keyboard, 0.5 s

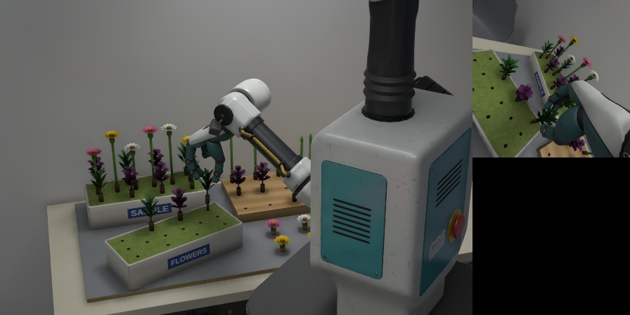R -84 824 1523, 0 100 0, -86 0 52, 28, tips 15 24 124, 24 66 125, 6 67 125, -10 43 56, -22 41 51. Base. Camera 989, -1 46 89, 100 2 0

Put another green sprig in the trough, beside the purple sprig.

> a1 f24 w3 x17 thumb 1 10 -4 index 0 -6 -1 middle -1 -6 -1
